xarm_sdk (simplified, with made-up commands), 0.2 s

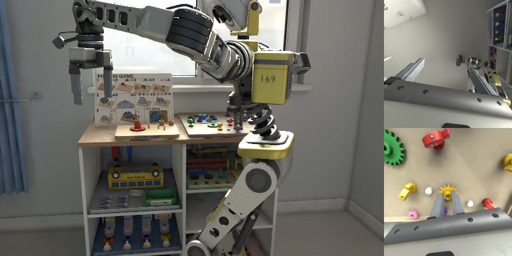R 158 -460 794, 0 0 -100, -75 -66 0, 18. L 309 466 1061, 0 0 -100, 0 -100 0, 110. Base. Camera -246 1175 1197, 36 -90 -24, -93 -37 1
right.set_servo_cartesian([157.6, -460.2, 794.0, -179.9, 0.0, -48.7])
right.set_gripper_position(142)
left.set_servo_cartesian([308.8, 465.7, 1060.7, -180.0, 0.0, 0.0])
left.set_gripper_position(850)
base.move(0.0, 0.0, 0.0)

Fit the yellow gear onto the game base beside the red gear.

right.set_servo_cartesian([167.3, -455.6, 821.9, -179.9, 0.0, -46.4])
right.set_gripper_position(4)
left.set_servo_cartesian([308.7, 465.9, 1060.7, -180.0, 0.0, 0.0])
base.move(-0.2, 0.0, 0.0)
